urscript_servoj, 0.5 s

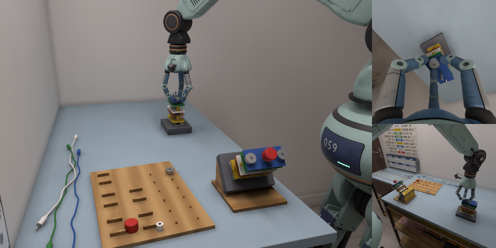R joints 45 48 78 4 51 11, 425 -430 134, 0 0 -100, 52 -85 0, 28, tips 0 -22 146, 19 11 147, -19 11 147. Torso joints 320. Base. Camera 708 654 405, -26 -91 -32, -96 28 0
servoj([0.7874, 0.8440, 1.3557, 0.0642, 0.8908, 0.1957])
rq_move(205)
set_thumb([0.000, -0.022, 0.146])
set_index([0.019, 0.011, 0.147])
set_middle([-0.019, 0.011, 0.147])
set_torso([0.320])
set_base([0.000, 0.000, 0.0000])

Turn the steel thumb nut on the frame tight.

servoj([0.7860, 0.8421, 1.3593, 0.0643, 0.8880, 0.1969])
rq_move(229)
set_thumb([0.000, -0.015, 0.146])
set_index([0.012, 0.006, 0.147])
set_middle([-0.012, 0.007, 0.147])
set_base([0.000, 0.000, 0.0001])
